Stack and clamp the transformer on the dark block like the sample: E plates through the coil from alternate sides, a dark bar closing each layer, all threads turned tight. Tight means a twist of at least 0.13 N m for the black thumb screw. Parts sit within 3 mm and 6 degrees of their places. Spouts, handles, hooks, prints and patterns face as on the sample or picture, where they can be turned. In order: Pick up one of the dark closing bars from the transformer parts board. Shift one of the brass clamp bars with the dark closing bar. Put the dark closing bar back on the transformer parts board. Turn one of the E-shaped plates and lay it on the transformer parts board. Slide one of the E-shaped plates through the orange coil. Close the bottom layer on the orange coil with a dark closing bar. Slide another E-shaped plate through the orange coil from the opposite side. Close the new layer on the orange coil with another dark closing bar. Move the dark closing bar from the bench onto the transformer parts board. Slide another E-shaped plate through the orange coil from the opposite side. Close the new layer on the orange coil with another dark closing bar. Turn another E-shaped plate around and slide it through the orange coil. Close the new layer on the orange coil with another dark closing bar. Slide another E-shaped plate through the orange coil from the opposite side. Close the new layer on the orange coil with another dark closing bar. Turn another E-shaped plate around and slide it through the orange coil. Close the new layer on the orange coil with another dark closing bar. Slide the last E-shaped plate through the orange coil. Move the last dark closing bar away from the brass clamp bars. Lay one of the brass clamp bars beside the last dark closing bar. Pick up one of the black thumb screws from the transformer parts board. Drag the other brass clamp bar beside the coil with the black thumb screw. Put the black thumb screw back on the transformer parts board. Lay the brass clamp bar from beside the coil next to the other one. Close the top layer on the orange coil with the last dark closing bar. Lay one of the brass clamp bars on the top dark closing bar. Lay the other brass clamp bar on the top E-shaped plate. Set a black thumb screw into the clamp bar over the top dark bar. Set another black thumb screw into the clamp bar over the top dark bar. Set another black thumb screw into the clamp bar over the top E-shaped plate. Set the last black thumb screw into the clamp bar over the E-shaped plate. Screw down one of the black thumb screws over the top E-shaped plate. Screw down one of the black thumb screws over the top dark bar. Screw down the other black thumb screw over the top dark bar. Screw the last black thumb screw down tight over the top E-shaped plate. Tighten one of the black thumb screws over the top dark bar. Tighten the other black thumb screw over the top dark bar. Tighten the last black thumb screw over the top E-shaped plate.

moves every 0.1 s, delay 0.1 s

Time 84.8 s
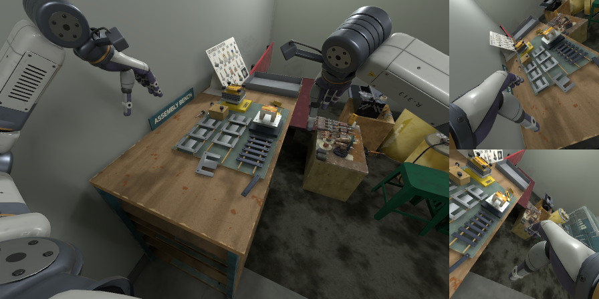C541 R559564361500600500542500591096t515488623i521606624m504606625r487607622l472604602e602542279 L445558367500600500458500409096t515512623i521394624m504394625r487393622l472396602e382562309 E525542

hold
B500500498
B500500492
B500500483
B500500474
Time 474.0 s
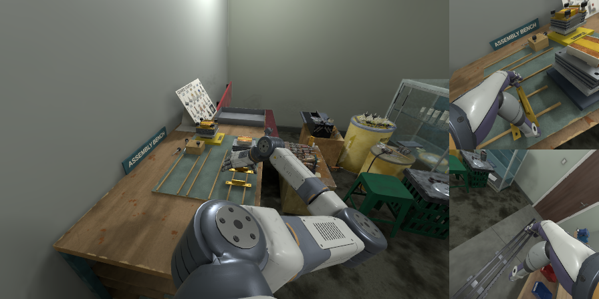C531 R642568246500600500599500512096t515488623i521606624m504606625r487607622l472604602e595546166 L516620412503595532595507471096t516520619i521388621m503402624r488387618l472390598e569593314 E583531

L503452516
L505459530500499500500
L508477544
L510491553
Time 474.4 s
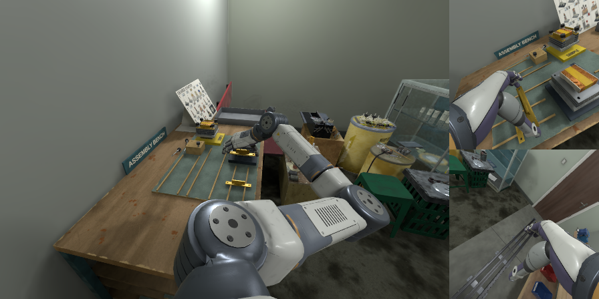C531 R642569246500600500599500512096t515488623i521606624m504606625r487607622l472604602e595546167 L517600419502595532596507472096t516520619i521388621m503402624r488387618l472390598e570581323 E583531

L511499557
L511500558501500499500
L510500557
L510500554
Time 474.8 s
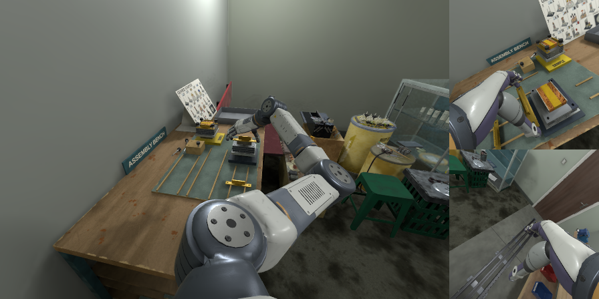C531 R642569246500600500599500512096t515488623i521606624m504606625r487607622l472604602e595546166 L522598441502595531596507472096t516520619i521388621m503402624r488387618l472390598e560576340 E583531

L509501547
L508502539
L506507528
L503515516
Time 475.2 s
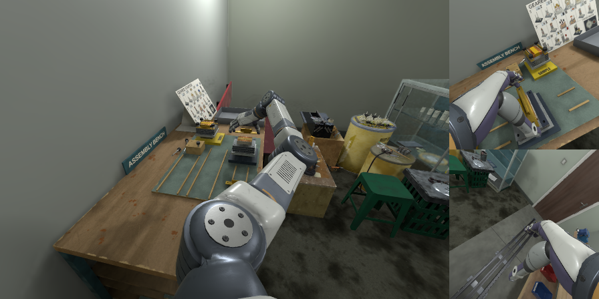C531 R642569246500600500599500512096t515488623i521606624m504606625r487607622l472604602e595546166 L525598461502595531596507473096t516520619i521388621m503402624r488387618l472390598e543568356 E583531

L502519507
L502516502
L501510500501500500500
hold
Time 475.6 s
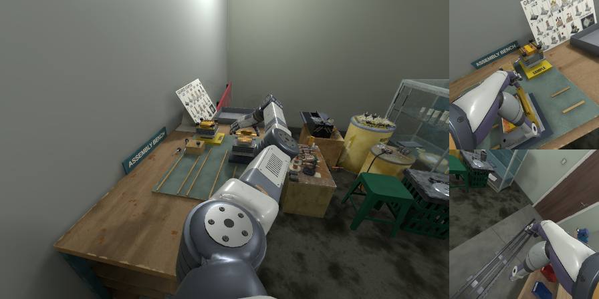C531 R642569246500600500599500512096t515488623i521606624m504606625r487607622l472604602e595546166 L526605466502595532596507472096t516520619i521388621m503402624r488387618l472390598e535567361 E583531

L500501499
hold
hold
hold
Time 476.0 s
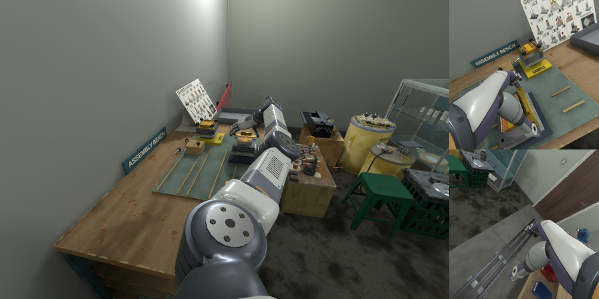C531 R642569246500600500599500512096t515488623i521606624m504606625r487607622l472604602e595546166 L526606466502595533596507472096t516520619i521388621m503402624r488387618l472390598e536568360 E583531

L500504499
L500507498500501500500
L499507498
L499504498
L499502499
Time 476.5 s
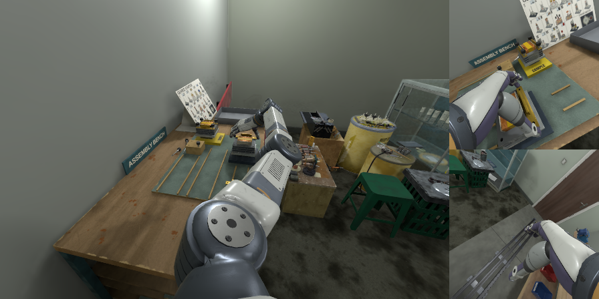C531 R642569246500600500599500512096t515488623i521606624m504606625r487607622l472604602e595546166 L526608465503595532596507472096t516520619i521388621m503402624r488387618l472390598e537570359 E583531

L500501499
L500500499
hold
hold
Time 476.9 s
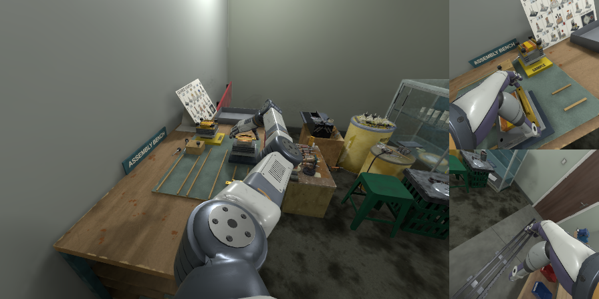C531 R642569246500600500599500512096t515488623i521606624m504606625r487607622l472604602e595546166 L526609465503595533596507472096t516520619i521388621m503402624r488387618l472390598e538571359 E583531

hold
Lt500499500m500491499r499504503
Lt500499500
Lt500501500m500491499r500505503
Lt500501500m500494500
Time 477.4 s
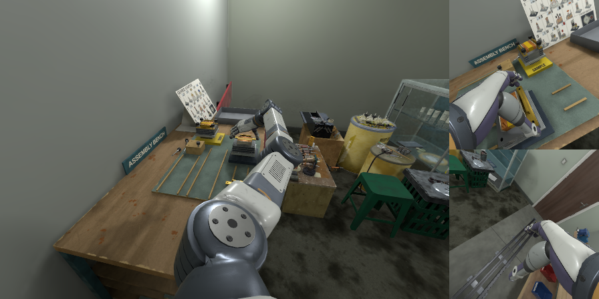C531 R642569246500600500599500512096t515488623i521606624m504606625r487607622l472604602e595546166 L526609465503595533596507472096t516520619i521388621m503396623r487390620l472390598e538571359 E583531

Lm500498501
Lm501500502
Lm501501502
hold
hold
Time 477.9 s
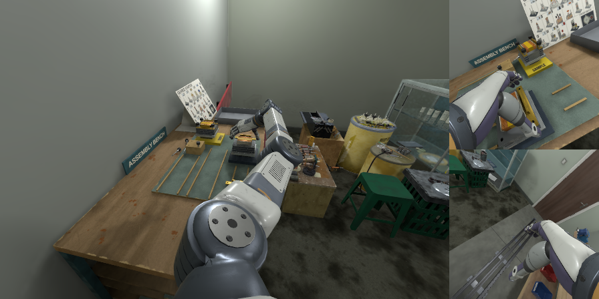C531 R642569246500600500599500512096t515488623i521606624m504606625r487607622l472604602e595546166 L526609465503595532596507472096t516521619i521388621m504392625r488393622l472390598e538571359 E583531

L502496499t499497501m500496497r500494496
L504491498e507494496
L502489491r500495497
L498490482
L495494472
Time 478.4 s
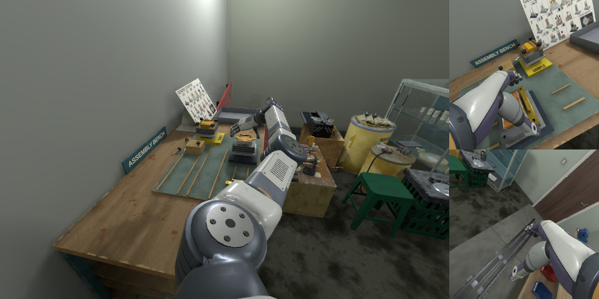C531 R642568246500600500599500512096t515488623i521606624m504606625r487607622l472604602e595546166 L527606463503595532596507472096t515518620i521388621m504388622r488387618l472390598e541570357 E583531

L494498465
L492500458
L490500452499499501500e533514463
L489500448498499501500
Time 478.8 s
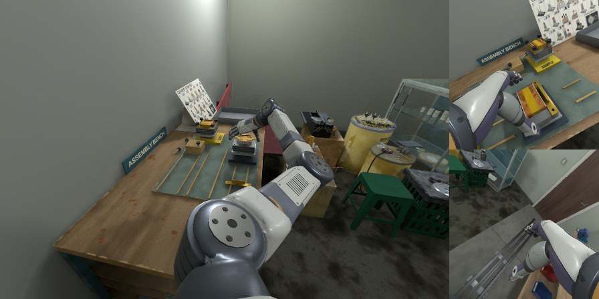C531 R642568246500600500599500512096t515488623i521606624m504606625r487607622l472604602e595546166 L524604449503594533596507471096t515518620i521388621m504388622r488387618l472390598e555577344 E583531

L490500446497499501500
L490503445497499501500
L490507447496498501500
L490518453496498500500e514511467
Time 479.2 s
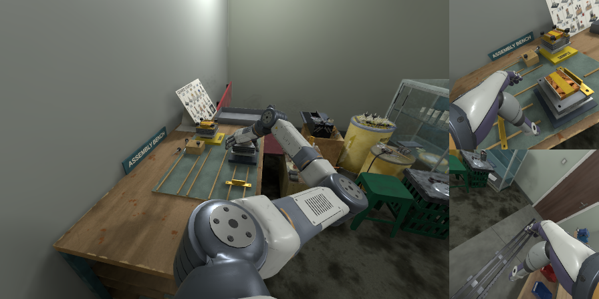C531 R642568246500600500599500512096t515488623i521606624m504606625r487607622l472604602e595546166 L520605427502595530596507472096t515518620i521388621m504388622r488387618l472390598e567582328 E583531

L491528457496498500500
L493532464496499501500
L494529471496499501500
L495525476496499501500
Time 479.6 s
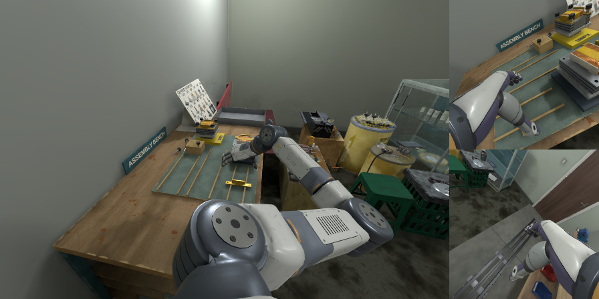C531 R642568246500600500599500512096t515488623i521606624m504606625r487607622l472604602e595546166 L516615408501597526596506474096t515518620i521388621m504388622r488387618l472390598e571589314 E583531

L496521481497499500500
L498515489
L499511495
L500507499
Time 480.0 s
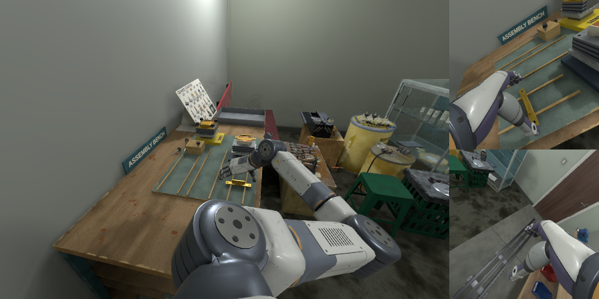C531 R642568246500600500599500512096t515488623i521606624m504606625r487607622l472604602e595546166 L514624400500598522597505474096t515518620i521388621m504388622r488387618l472390598e571593308 E583531

hold
L500501500
hold
hold
L501504500499501501500
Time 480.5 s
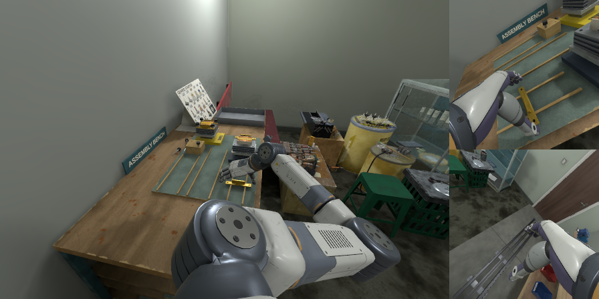C531 R642568246500600500599500512096t515488623i521606624m504606625r487607622l472604602e595546166 L514626400500598522597505474096t515518620i521388621m504388622r488387618l472390598e571594307 E583531

L501508499
L500510499
L500509500
L499506501
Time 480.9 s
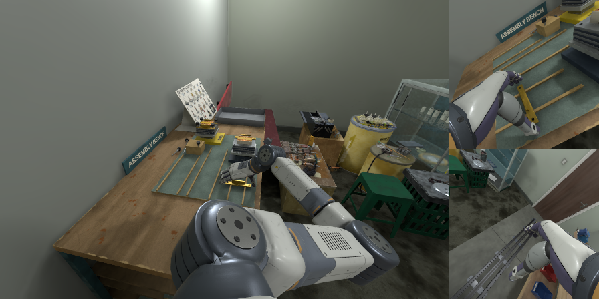C531 R642568246500600500599500512096t515488623i521606624m504606625r487607622l472604602e595546166 L514629399500598521596506474096t515518620i521388621m504388622r488387618l472390598e571595306 E583531

L497503501
hold
hold
hold
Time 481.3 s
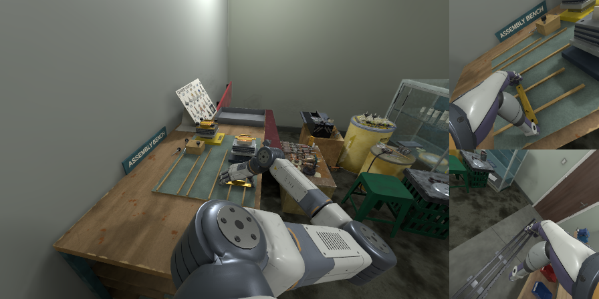C531 R642568246500600500599500512096t515488623i521606624m504606625r487607622l472604602e595546166 L514630400500598521596506474096t515518620i521388621m504388622r488387618l472390598e570596307 E583531

Lm500509502
hold
Lm500509502
Lm500509501
Lm500509501
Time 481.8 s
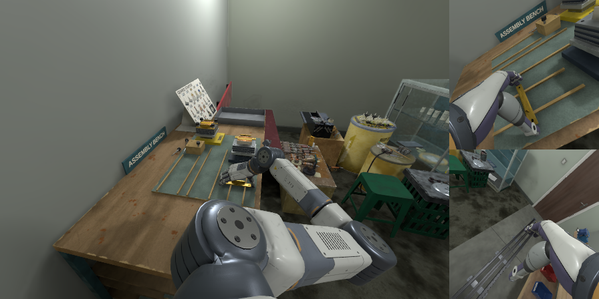C531 R642568246500600500599500512096t515488623i521606624m504606625r487607622l472604602e595546166 L514630400500598521596506474096t515518620i521388621m504397624r488387618l472390598e570596307 E583531

Lm499509500
Lm499509500
Lt500499500m500509500
hold
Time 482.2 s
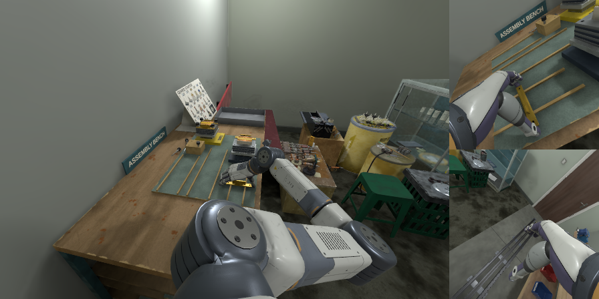C531 R642568246500600500599500512096t515488623i521606624m504606625r487607622l472604602e595546166 L514630400500598521596506474096t515520619i521388621m503401624r488387618l472390598e570596307 E583531

hold
L501494501t499497501
L503487504
L508483512
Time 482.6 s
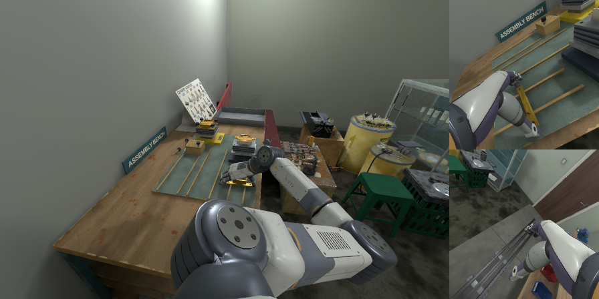C531 R642568246500600500599500512096t515488623i521606624m504606625r487607622l472604602e595546166 L514628400500598521596506474096t516520619i521388621m503402624r488387618l472390598e570596307 E583531

L514483519
L519482528501501500500
L522480534
L518478540
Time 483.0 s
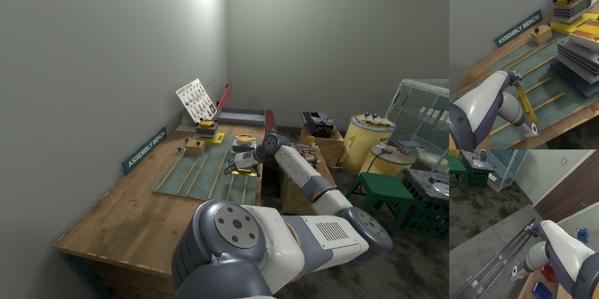C531 R642568246500600500599500512096t515488623i521606624m504606625r487607622l472604602e595546166 L520621409500598521596506473096t516520619i521388621m503402624r488387618l472390598e570592312 E583531

L512477544e490478538
L506476546e487477539
L502477544e484478538
L497480540
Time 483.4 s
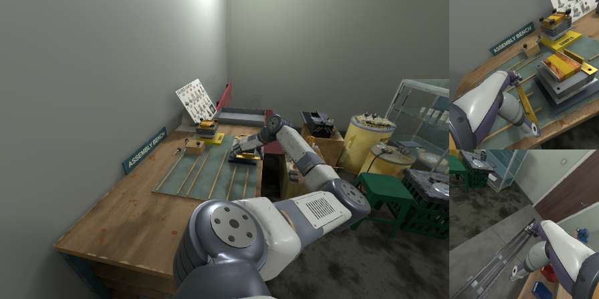C531 R642569246500600500599500512096t515488623i521606624m504606625r487607622l472604602e595546166 L525612427500598521596506473096t516520619i521388621m503402624r488387618l472390598e566584327 E583531

L494482536501501499500
L493488529
L493492523
L496499515501500500500
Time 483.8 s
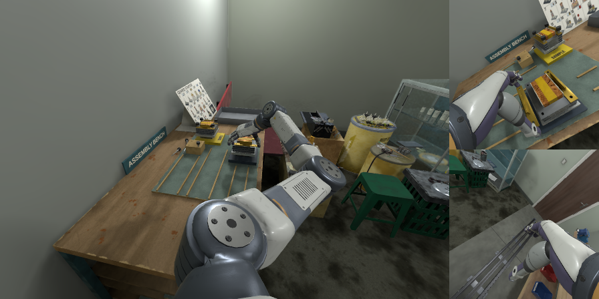C531 R642568246500600500599500512096t515488623i521606624m504606625r487607622l472604602e595546166 L523605442500598522596506472096t516520619i521388621m503402624r488387618l472390598e558577341 E583531

L499503508
L501504504
L500503502
hold
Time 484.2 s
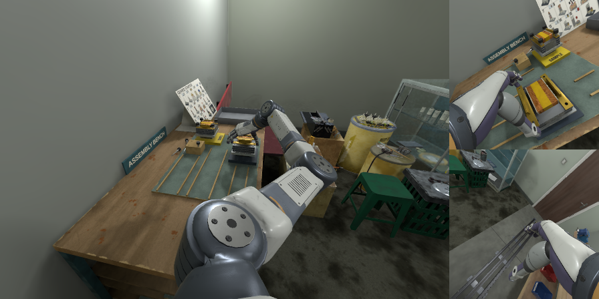C531 R642568246500600500599500512096t515488623i521606624m504606625r487607622l472604602e595546166 L522606445500597522596506472096t516520619i521388621m503402624r488387618l472390598e555576345 E583531

hold
hold
hold
L500503501501501500500
L500506502
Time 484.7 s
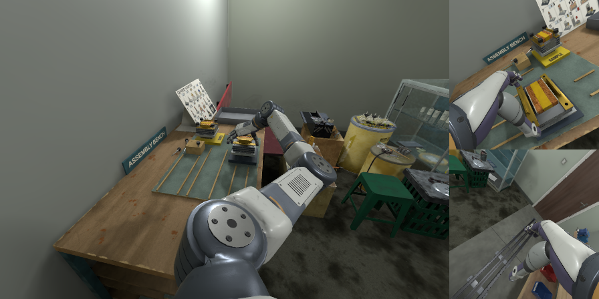C531 R642568246500600500599500512096t515488623i521606624m504606625r487607622l472604602e595546166 L522607445500597523596506472096t516520619i521388621m503402624r488387618l472390598e555576345 E583531

L500506502
L500504502
L500502502
L500501501
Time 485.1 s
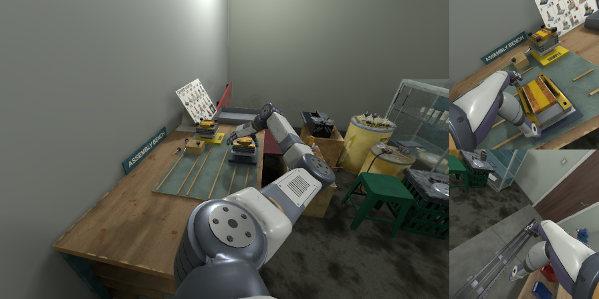C531 R642568246500600500599500512096t515488623i521606624m504606625r487607622l472604602e595546166 L522609446500597523596506472096t516520619i521388621m503402624r488387618l472390598e554577345 E583531

hold
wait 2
L501500501
hold
L501500501
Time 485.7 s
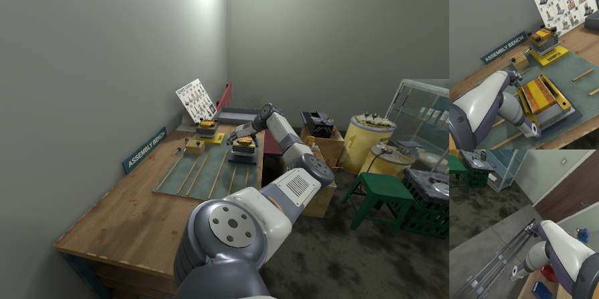C531 R642568246500600500599500512096t515488623i521606624m504606625r487607622l472604602e595546166 L522609447500597523596507472096t516520619i521388621m503402624r488387618l472390598e554577346 E583531

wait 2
Lt500499500m500494500r500504503
Lt500499500m500491499
Lt501500500m500491499r500504502
Lt500501500m500492499r500502501
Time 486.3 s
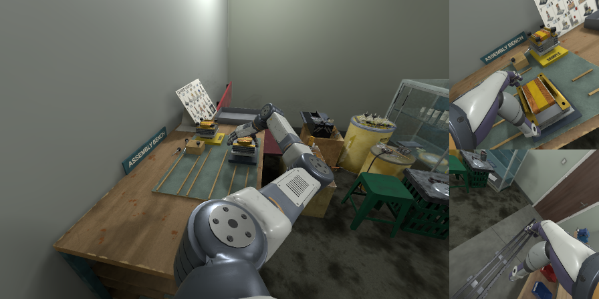C531 R642568246500600500599500512096t515488623i521606624m504606625r487607622l472604602e595546166 L522609447500597523596506472096t515519619i521388621m503397624r488390620l472390598e554577346 E583531

Lm500497500
Lm501499501
Lm501500501
hold
Lm500500501
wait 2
L502499499
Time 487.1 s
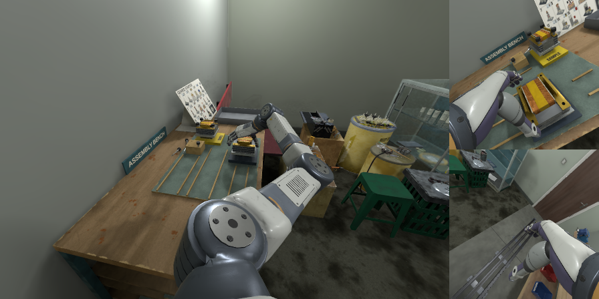C531 R642568246500600500599500512096t515488623i521606624m504606625r487607622l472604602e595546166 L522609447500597523596506472096t515520619i521388621m504390625r488391621l472390598e554577346 E583531

L504497499
L504491499
L501484500
L500479500
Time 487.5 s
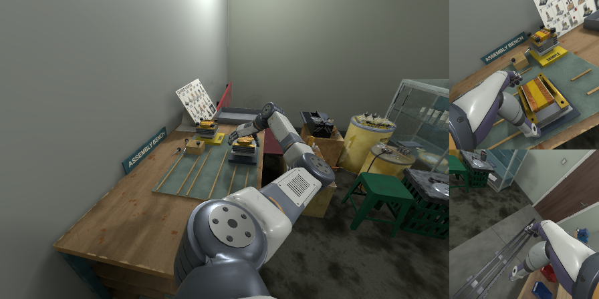C531 R642568246500600500599500512096t515488623i521606624m504606625r487607622l472604602e595546166 L524608447500597523596506472096t515520619i521388621m504390625r488391621l472390598e554577346 E583531

L499478500e502487501
L500486500e502490500
hold
hold
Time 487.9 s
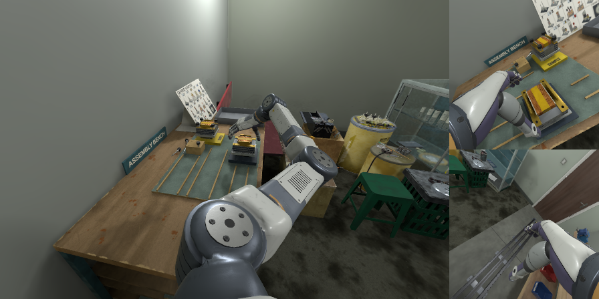C531 R642568246500600500599500512096t515488623i521606624m504606625r487607622l472604602e595546166 L524600447501597523596506472096t515520619i521388621m504390625r488391621l472390598e555572346 E583531

hold
hold
hold
Lt500499501i499501501m500507500r500502500
Lt500497502i497503502m500531496r499521501l500508505
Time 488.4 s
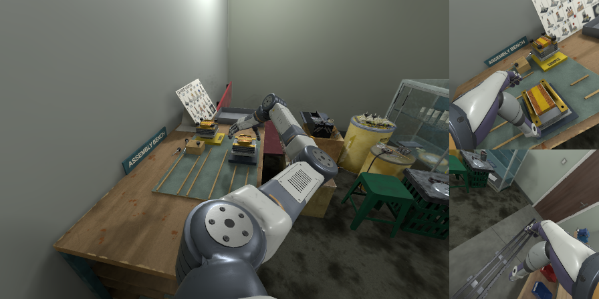C531 R642568246500600500599500512096t515488623i521606624m504606625r487607622l472604602e595546166 L524600447500597523596506472096t515520619i521388621m504391625r488392621l472390598e555572346 E583531

L500500500t500494503i495505503m501556477r500553488l503538509
Lt500493503i495505502m502555455r502564458l506566489
Lt500494502m502533459r503544449l506559463
Lr501515462l502533455
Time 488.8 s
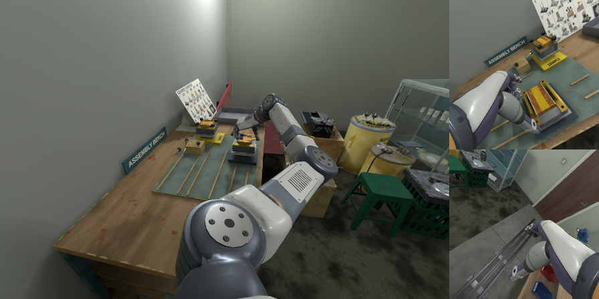C531 R642568246500600500599500512096t515488623i521606624m504606625r487607622l472604602e595546166 L524600447500597523596506472077t515515622i516393623m505452592r489456595l477443600e555572346 E583531

Lm501502493
Lm500501494r501500494
Lr501500498
Lr501500498l501500498
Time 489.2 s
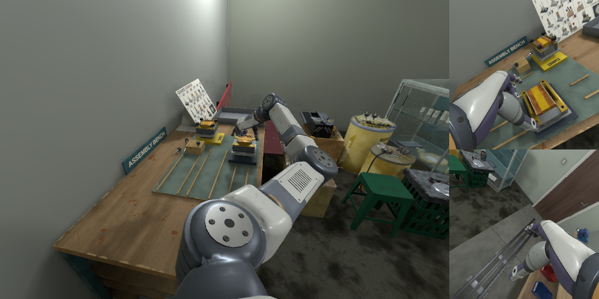C531 R642568246500600500599500512096t515488623i521606624m504606625r487607622l472604602e595546166 L524600447500597523596506472072t515512623i515394623m506457576r490460569l478461561e555572346 E583531

L497498501500501500500t500482502i500518502m500500499r500500498
L491494502500503500500
L479494505498507500500t500485501i500515501
L466501509496512501500t500489500i500511500
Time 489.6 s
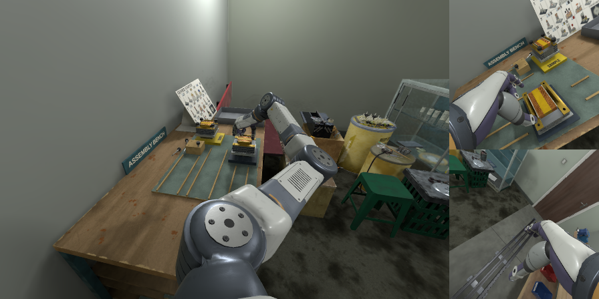C531 R642569246500600500599500512096t515488623i521606624m504606625r487607622l472604602e595546166 L521598447501597523595506469048t515497625i515411625m506457574r490460567l479461560e554572347 E583531

L456507513495515502500t500488500i500512500
L451510514495517502500t500487500i500512500e480495517
L449510514495518502500t500489500i500512500e478491517
L450510514495518502500t500491500i500505500
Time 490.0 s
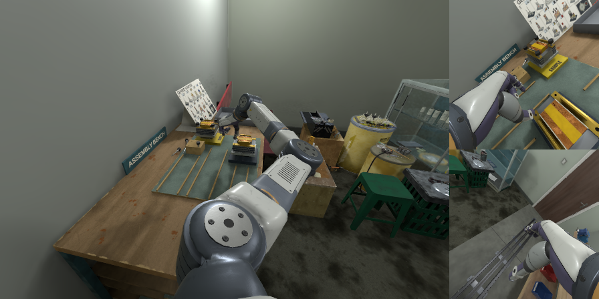C531 R642569246500600500599500512096t515488623i521606624m504606625r487607622l472604602e595546166 L503601452503599515585505448028t515483625i515424626m506457574r490460567l479461560e548570352 E583531

L451510514495518503500t500498500i500506500
L451510513496517503500t500497500i500503500
L454510512496516503500t500498499i500505499r500499499
L459509511497515503500t501490498i501511498m500500498r500500498l500499498
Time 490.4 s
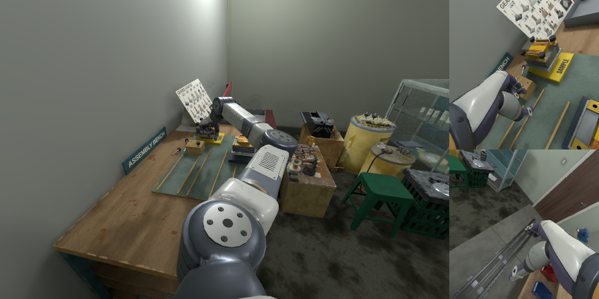C531 R642569246500600500599500512096t515488623i521606624m504606625r487607622l472604602e595546166 L482606458502600507569504428019t515478625i515430626m506457574r490460567l479461560e535567361 E583531

L466507509498513503500t500498500i500501500m500499500r500499500l500499500
L472507507498510503500i500497501m500500501l500500501
L480507505499507502500r500500501
L489508503t500502500
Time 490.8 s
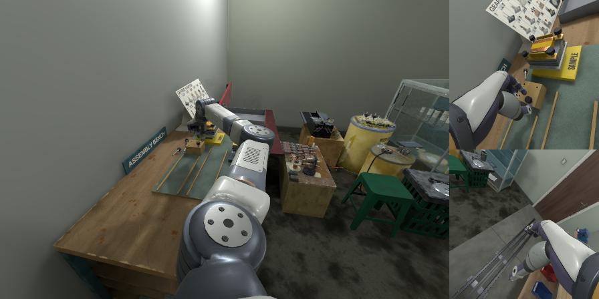C531 R642569246500600500599500512096t515488623i521606624m504606625r487607622l472604602e595546166 L468609461499600503556503417015t515474624i516432626m506456574r490459566l479461560e521565366 E583531

L496507502500501501500
L499504501
L500502500500500500500
hold
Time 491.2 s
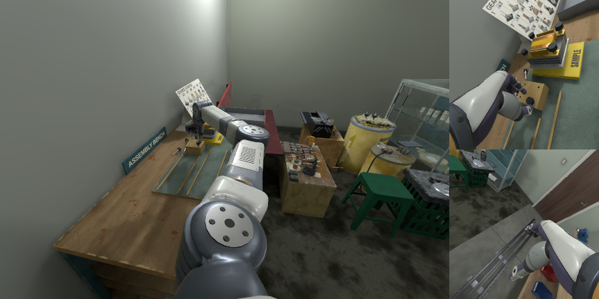C531 R642569246500600500599500512096t515488623i521606624m504606625r487607622l472604602e595546166 L466611462498600503554504416017t515475624i516431626m506457575r490460566l479461560e518565367 E583531

hold
hold
L500505500
L499509499500500499500
L499510500
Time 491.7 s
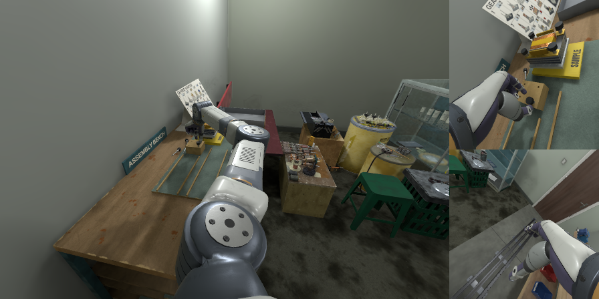C531 R642569246500600500599500512096t515488623i521606624m504606625r487607622l472604602e595546166 L466612462498600503554504416017t515475624i516431626m506457575r490460566l479461560e518566367 E583531

L499508500
L500505500
L500503500
hold
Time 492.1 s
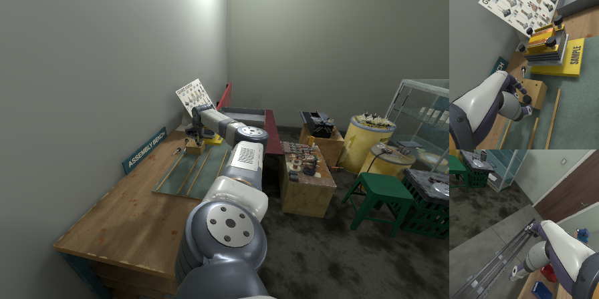C531 R642569246500600500599500512096t515488623i521606624m504606625r487607622l472604602e595546166 L466615462499600503554503416017t515475624i516431626m506457575r490460566l479461560e518566367 E583531

L500500500
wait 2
Lt500495500i500506500
hold
Lt500495500i500506499
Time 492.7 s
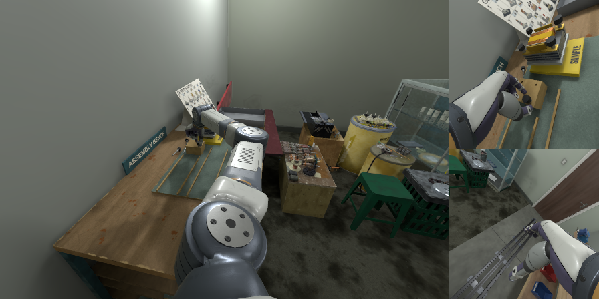C531 R642569246500600500599500512096t515488623i521606624m504606625r487607622l472604602e595546166 L466616462499600503554503416016t515475624i516432626m506457575r490460566l479461560e518566367 E583531

Lt500496500i500507499
Lt500496500i500506500
Lt500500499i500501500
Lt500496498i500504498m500500498r500500498l500500498
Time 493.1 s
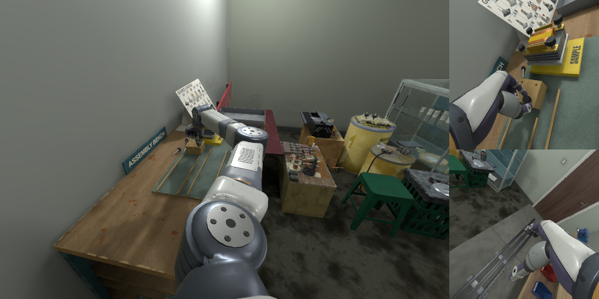C531 R642569246500600500599500512096t515488623i521606624m504606625r487607622l472604602e595546166 L466616462499600503554503416008t515470625i515438626m506457575r490460566l479461560e518566367 E583531

Lt500495499m500500497r500500497
Lt500493499i501506498l501500497
Lt500494499m500500497r500500497
Lm500500497r500500497l501499497
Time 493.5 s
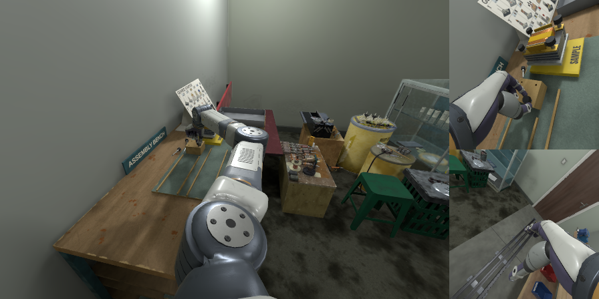C531 R642569246500600500599500512096t515488623i521606624m504606625r487607622l472604602e595546166 L466616462499600503554503416007t515470624i515439625m506457572r490460564l479461558e518566367 E583531

Lm500500497r500500497
Lm500500497
Lm500500497r500499498l500499498
L500497500
